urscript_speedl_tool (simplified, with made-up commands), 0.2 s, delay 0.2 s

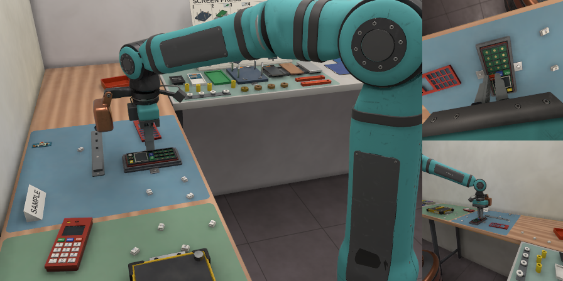R -158 508 879, 0 100 -1, 26 0 -97, 12. Camera 1372, 0 49 87, 100 0 0

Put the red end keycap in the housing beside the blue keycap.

speedl(in_tool([-0.004, -0.001, 0.014, 0.00, 0.00, 0.00]), a=5)
rq_move(234)
